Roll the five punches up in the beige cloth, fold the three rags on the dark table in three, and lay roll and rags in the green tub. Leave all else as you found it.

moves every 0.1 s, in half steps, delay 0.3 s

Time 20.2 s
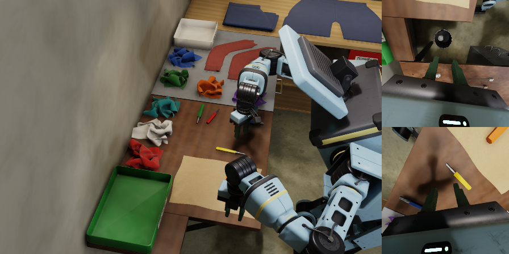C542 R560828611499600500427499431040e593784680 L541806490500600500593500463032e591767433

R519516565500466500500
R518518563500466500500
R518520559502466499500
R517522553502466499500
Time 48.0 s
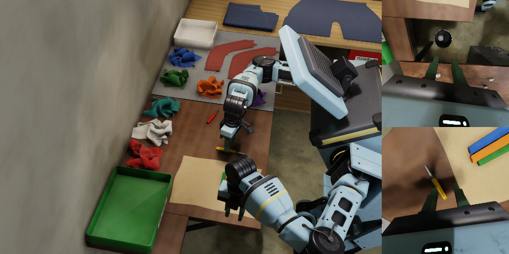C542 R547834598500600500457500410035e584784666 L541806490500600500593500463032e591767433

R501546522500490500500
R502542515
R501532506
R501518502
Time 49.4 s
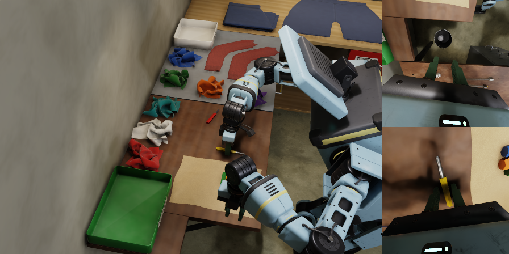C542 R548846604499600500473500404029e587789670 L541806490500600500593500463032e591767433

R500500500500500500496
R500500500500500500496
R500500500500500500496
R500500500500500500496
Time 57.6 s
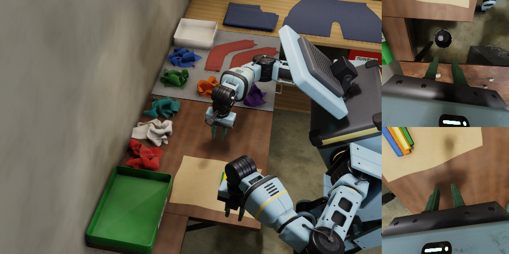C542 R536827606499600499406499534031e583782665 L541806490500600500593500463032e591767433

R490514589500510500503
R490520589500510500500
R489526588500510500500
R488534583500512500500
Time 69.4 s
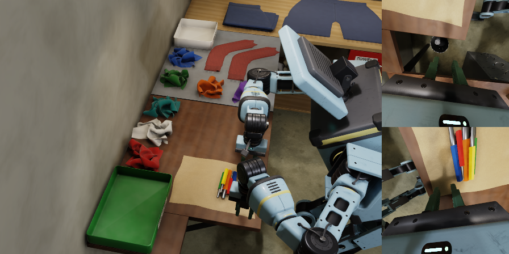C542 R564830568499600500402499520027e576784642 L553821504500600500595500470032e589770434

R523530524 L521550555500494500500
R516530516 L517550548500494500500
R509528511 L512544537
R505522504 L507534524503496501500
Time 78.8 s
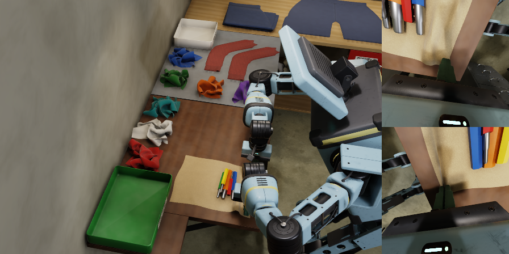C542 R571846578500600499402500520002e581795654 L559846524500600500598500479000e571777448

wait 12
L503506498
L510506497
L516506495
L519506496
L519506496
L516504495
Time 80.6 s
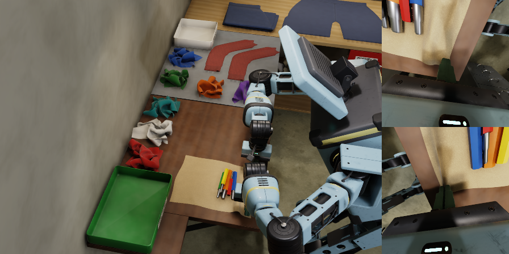C542 R571846578500600499402500520002e581795654 L560846524500600500598500479000e571777448

L510500497
L503496498500500500520
L494492501
L486492504500500500534
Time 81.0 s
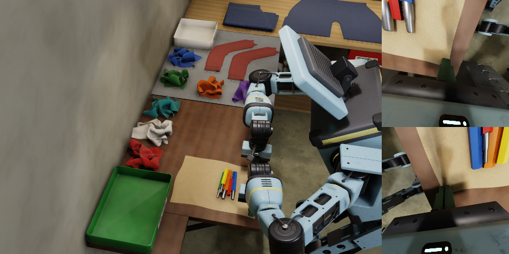C542 R571846578500600499402500520002e581795654 L564846523500600500598500479000e572778447

L484498505
L486504504
L490508503
L496508500
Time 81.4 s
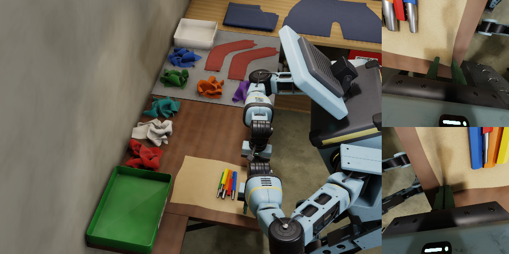C542 R571846578500600499402500520002e581795654 L562844524500600500598500479034e572777447

L498506501
hold
L500502500
hold
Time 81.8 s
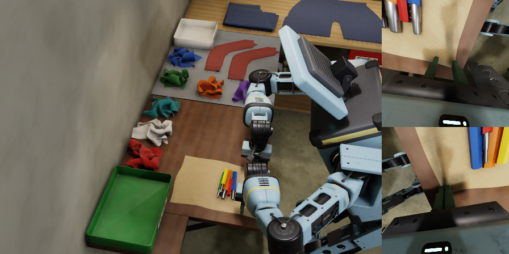C542 R571846578500600499402500520002e581795654 L561846524500600500598500479034e571778448

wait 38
L497502499
L497502502499500498500
L495502503
L495504503
L497506499
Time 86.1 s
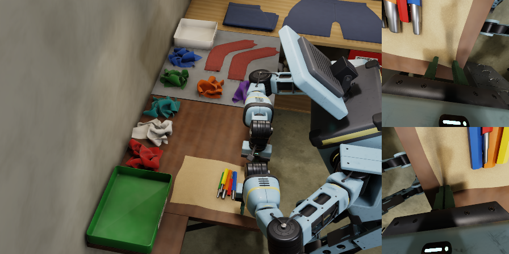C542 R571846578500600499402500520002e581795654 L561846524500600500598500479034e571778448

hold
hold
hold
hold
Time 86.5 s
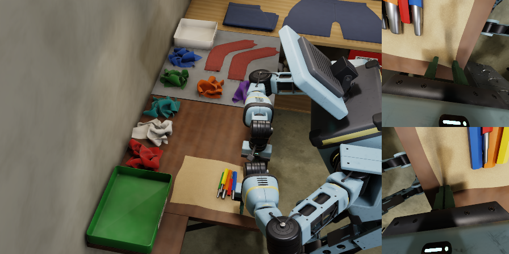C542 R571846578500600499402500520002e581795654 L560846524501600500598499479034e570778449

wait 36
L497506499500500500496
hold
L497508499
hold
L497506499500500500496
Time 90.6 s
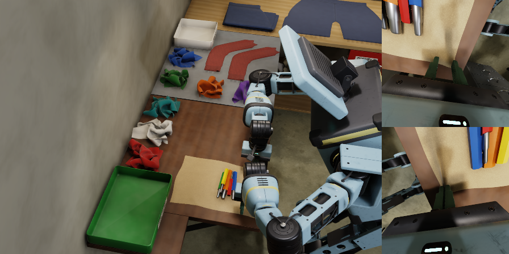C542 R571846578500600499402500520002e581795654 L560846524501600500598499479030e570778449

hold
L497506499
hold
L497508499500500500496
hold
L497506499
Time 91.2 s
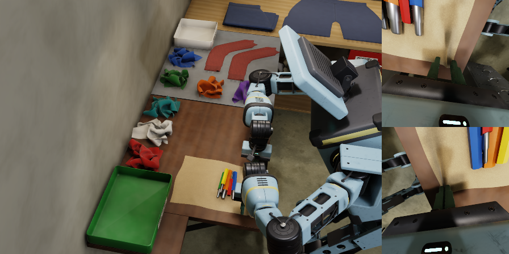C542 R571846578500600499402500520002e581795654 L560846524501600500598499479026e570778449

hold
L498506501500498500496
L496506500
L497508499500500500500
hold
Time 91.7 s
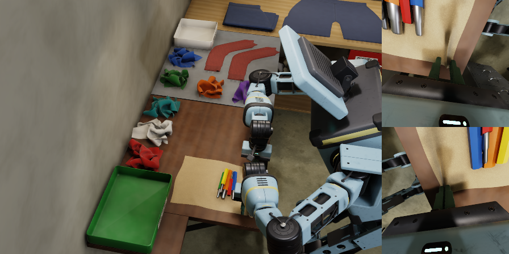C542 R571846578500600499402500520002e581795654 L560846524501600500598499479019e570778449

L498506501500500500496
hold
L497506499
hold
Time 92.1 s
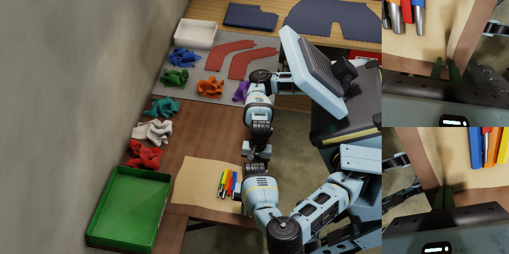C542 R571846578500600499402500520002e581795654 L560846524501600500598499479019e570778449

L497506499500500500496
hold
L497508499
hold
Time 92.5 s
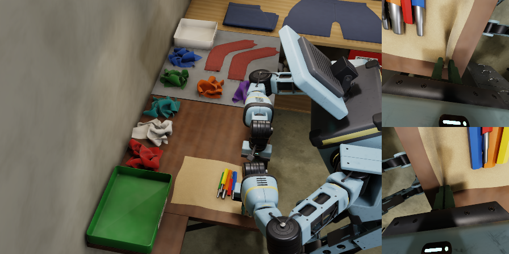C542 R571846578500600499402500520002e581795654 L559846525501600500598499479011e570778449

L497506499500500500497
L496506500
hold
hold
L497508499500500500497
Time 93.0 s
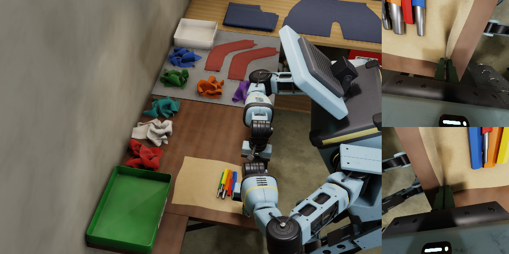C542 R571846578500600499402500520002e581795654 L559846525501600500598499479007e570778449

hold
L497506499
L496506500
L496508500500500500497
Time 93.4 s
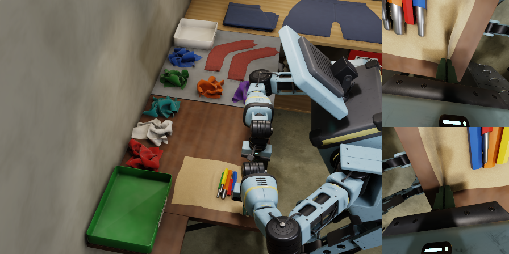C542 R571846578500600499402500520002e581795654 L559846525501600500598499479002e570778449

hold
L497506499
L497506499500498500504
hold
L499506498500500500500
hold
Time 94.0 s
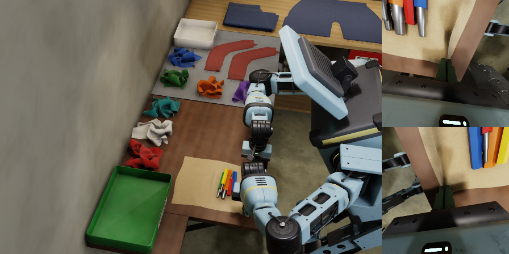C542 R571846578500600499402500520002e581795654 L559846525501600500598499479002e570778449

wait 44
R497500502 L497498499
R494490501 L496490500499500498500
R491480501500500496500 L492480502499500494500
R489472502497500488500 L490474503497500488500
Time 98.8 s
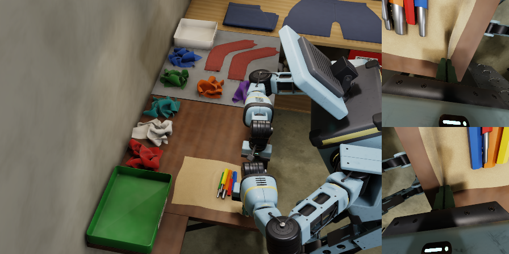C542 R571846578500600499402500520002e581795654 L559846525501600500598499479002e570778449

R488472503496500481500 L486474504497500483500
R484474505497500479500 L484476505495500480500
R481478504497500479500 L482476506495500480500
R479480503495500480500 L480478505495500480500
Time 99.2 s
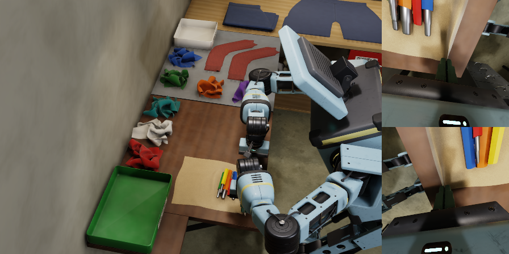C542 R569842578506600498402506520002e580793654 L557841525507600499598493479002e569776450

R477482504495500480500 L480482505495500480500
R474484503495500480500 L478486506496500477500
R474490506497500479500 L475490505497500479500
R474492506497500479500e493486483 L475494505495500480500
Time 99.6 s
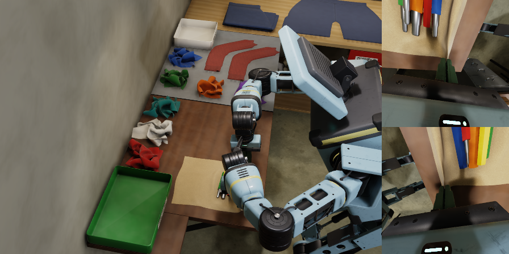C542 R565837579521598495404522519002e580792653 L553836526522597495595478480002e565775455

R473494504495500480500e493480483 L475496505495500480500
R473496504496500481500e492484479 L474498506495500480500
R474502506496500481500e491486477 L474502506496500481500
R471506505496500481500e491484473 L474504506494500482500
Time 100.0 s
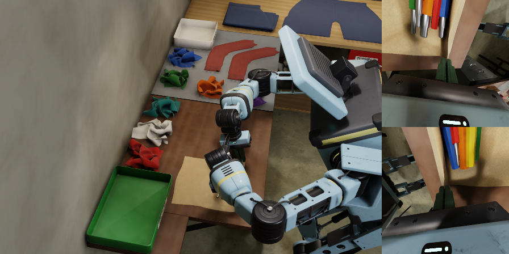C542 R559835580537593492409537519002e579791650 L547834528537592492590462481002e561775461

R471508505496500481500e492494467 L474506503494500482500
R474508506497500483500e491494466 L475508505497500483500
R477510504498500485500e494494466 L477510504496500486500
R481508504497500488500e494496466 L481510504497500488500
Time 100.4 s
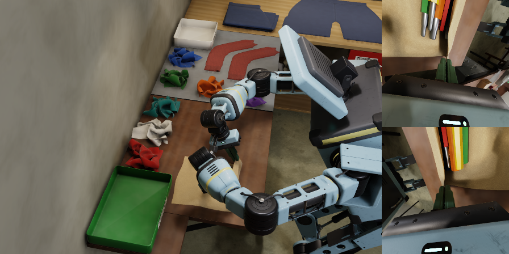C542 R553835581550586490415551517002e577787645 L542834529550586489584449482002e557776469

R486508504498500492500 L488508503498500492500e493500523
R490508503499500494500 L491506501499500494500e494494517
Le496494509
hold
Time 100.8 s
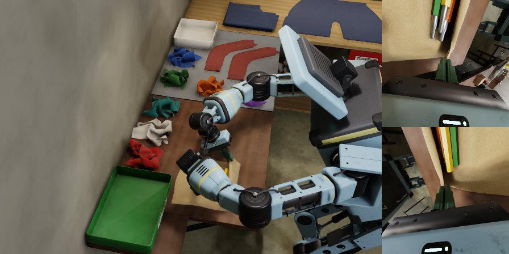C542 R548837582559580488422560516002e575786637 L537837530559580488578440484002e553779478

L500500500
hold
R498500501
R496500500 L497500502499500498500
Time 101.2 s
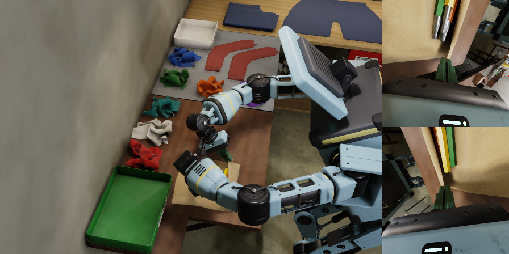C542 R547838582560579488423561516002e575787635 L536837530560579487577439484002e553778479

R493500500499500498500 L492502502e495494515
R489502502 L489502504500500496500e495488519
R486502504501500497500 L486502504500500496500e493494523
R485504502501500497500 L486504504500500496500e493504523
R486504499501500497500 L486506504499500494500e495504524
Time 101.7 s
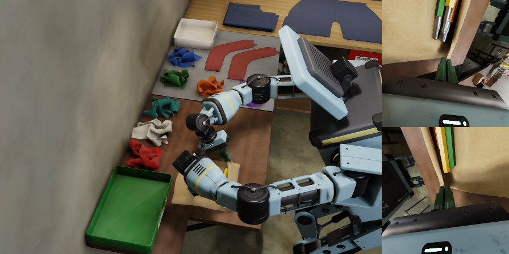C542 R546838582560579487423562516002e575787634 L536837530561578487577438484002e552778480

R489506502 L488506503e494504522
R492506502499500498500 L492506502498500497500e495500519
R494504501 L494506501e496496516
R496504500 L495504503499500498500e496494516
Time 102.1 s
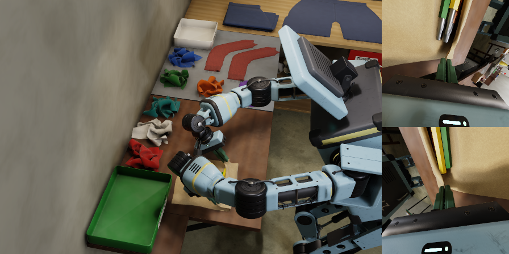C542 R543838583562577487424563516002e575787628 L532838531564576487574434484002e551777486

hold
hold
hold
R500500500500500500510 L500500500500500500510
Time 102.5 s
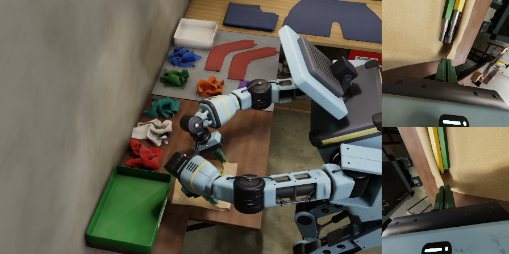C542 R542839583562577487425564515002e575787626 L531839532566574486573433485002e550777489

R500498500499500498508 L500498500500500500508
hold
hold
R499500498500500500512 L500500500500500500512
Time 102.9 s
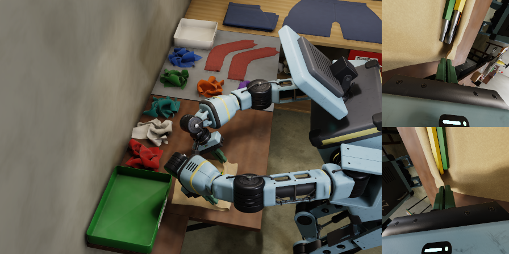C542 R542839583562577487425564515009e575787626 L531839532565574486573433485008e550777489

R497498499 L497498499
R498496501503500501520 L497496499500500500520
R498494501 L498494501
R496492500 L497492502
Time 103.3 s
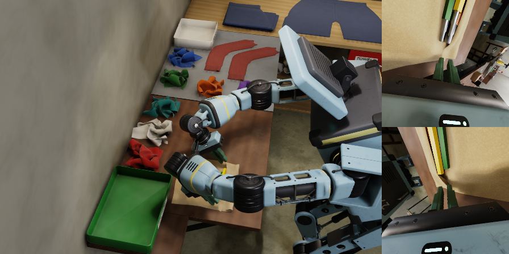C542 R542839583563576487425564515013e575787625 L531839532565574486573433485013e550776489

R488490503500500504500 L488490503503500510500
R481488504501500513500 L481488504504500519500
R475484505502500520500 L475484505505500525500
R472482507505500525500 L469482507506500526500
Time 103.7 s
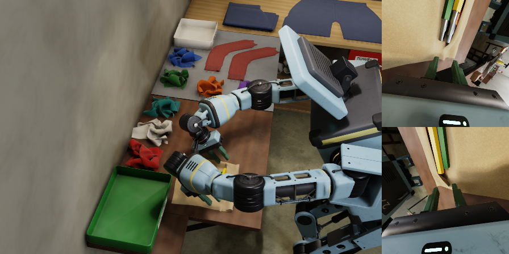C542 R541838583563577487425564516033e575786624 L530838532565574486573433485033e550776489

R463484508507502528500 L463482508507500528500
R457486509507500531500 L458486508507500531500
R450486510508500533500 L452488509508500533500
R447490512508500533500 L446490511508500533500
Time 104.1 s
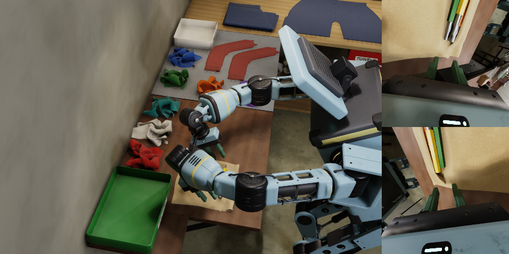C542 R535834584550586490416551517033e574781629 L524834533550586490584449482033e551770485

R444494512507500531500 L443494513508500533500
R444498512505500532500 L443498513507500531500
R448502510507500531500 L448502510505500529500e504488495
R454504508505500529500 L455504510505500529500e503488494
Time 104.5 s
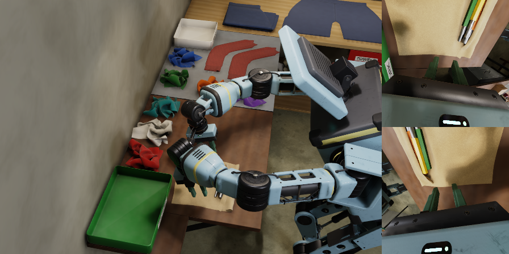C542 R524832587528596495406529520033e574776630 L513832535528596495594471480033e552767484

R465504507505500525500 L465506507505500525500
R475506508504500519500 L475508505504500519500
R485504502502500511500 L485504502502500511500
L496502500500500504500
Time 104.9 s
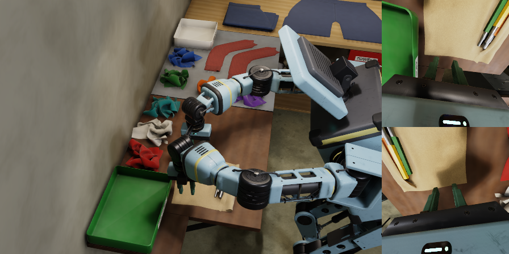C542 R515832588509600498402509520033e574774631 L504832537509600498597491479033e552765483

L500500500
hold
R504500500 L504500500
R517502497 L517500497
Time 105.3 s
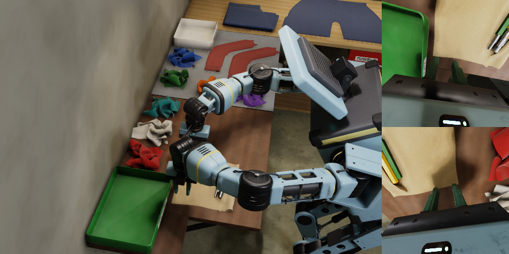C542 R511833589500600500402500520033e574774633 L500833538500600500598500479033e552765482

R532502495 L533500492
R551502489 L551502489
R565504485 L565504485
R570508485 L572508484
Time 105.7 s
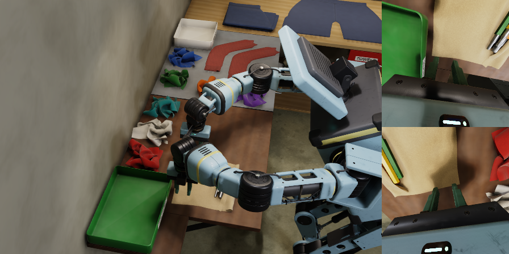C542 R513833589500600500402500520033e574774635 L502833538500600500598500479033e553765481

R570512485e507494535 L572510484
R569516483 L570514485e521494460
R567518484 L568518486
R556524488 L557522487
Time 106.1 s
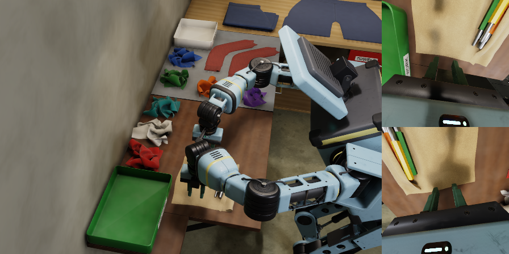C542 R525834586500600500402500520033e576773644 L515834535500600500598500479033e557764471

R543530491 L545528490
R526528494 L526528494
R514524496500500500500 L512524497
R504514500 L504514500
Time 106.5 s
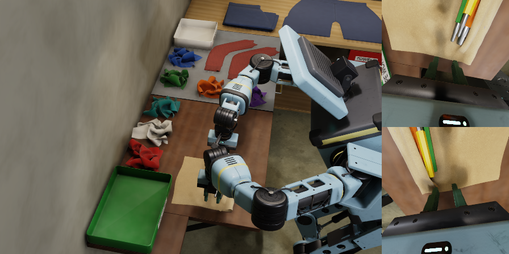C542 R540839583500600500402500520033e577774650 L530838531500600500598500479033e561765462

R500504500
hold
hold
hold
